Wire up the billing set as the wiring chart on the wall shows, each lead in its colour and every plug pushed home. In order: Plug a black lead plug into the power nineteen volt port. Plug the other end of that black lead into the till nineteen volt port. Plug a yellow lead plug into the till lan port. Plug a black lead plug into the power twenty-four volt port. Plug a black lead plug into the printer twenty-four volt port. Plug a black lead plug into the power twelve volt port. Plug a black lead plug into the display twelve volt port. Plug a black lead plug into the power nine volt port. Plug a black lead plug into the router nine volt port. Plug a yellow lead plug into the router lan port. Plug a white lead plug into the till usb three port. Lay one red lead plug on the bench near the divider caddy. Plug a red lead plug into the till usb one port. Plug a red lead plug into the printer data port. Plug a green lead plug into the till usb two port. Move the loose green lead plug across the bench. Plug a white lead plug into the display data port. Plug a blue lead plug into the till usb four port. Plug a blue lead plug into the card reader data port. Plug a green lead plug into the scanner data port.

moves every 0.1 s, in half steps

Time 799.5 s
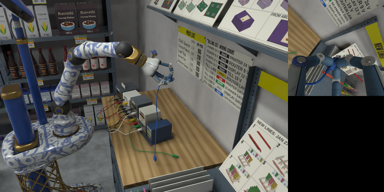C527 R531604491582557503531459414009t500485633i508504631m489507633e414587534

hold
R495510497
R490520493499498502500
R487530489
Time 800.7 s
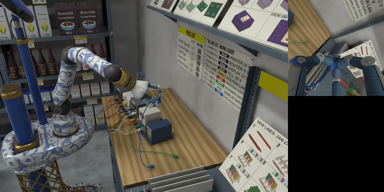C527 R516627482578561513545460420008t500485633i508505631m489507633e408585529

R464550482499482506500m504495496
R463550484497480505500t500504497i499499499m504494495
R461550488497478505500i498499499m505494495
R462550492499478506500t500505497
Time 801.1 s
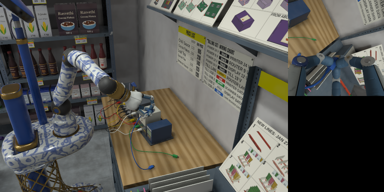C527 R507640478572565525559461429008t500485633i507504630m489507633e410587525

R464552496499478506500i498499499
R464552500497478505500
R464554505497478505500m506493495
R464552509497478505500
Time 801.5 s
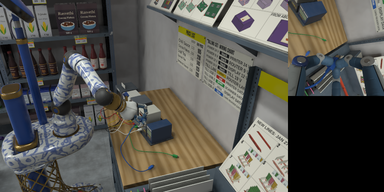C527 R500650479566567535570463440008t500485633i507504630m489507633e412588522

R465552512498478504500
R465552516498476504500
R467552517498476504500
R469550518498478504500i500499500
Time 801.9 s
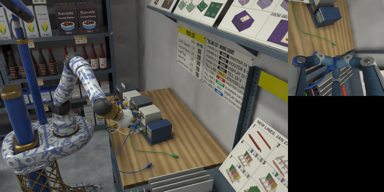C527 R491663483556569545581463455007t500485633i506504630m489507633e414590519

R468550520498478504500
R470552525498478504500
R473550527498478504500
R472548529499480502500e518510500
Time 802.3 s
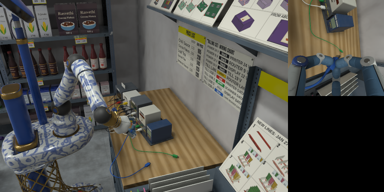C527 R485673488548571552588464468007t500485633i507504630m489507633e417592517

R474550530499480502500
R476550535498480504500t500504497i502501501m504494496
R478546536496482503500
R480546537497484501500t500505497i501501501m504494495
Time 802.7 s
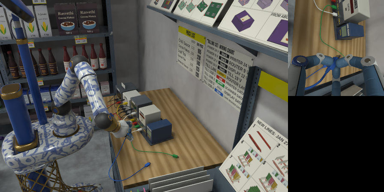C527 R478686497538572558592465483008t500485633i508504631m489507633e420593518

R480546537499484502500i498499499m505493495
R481546538499482502500m504494496
R482542536497484501500t500504497i499500499
R483534530497488501500
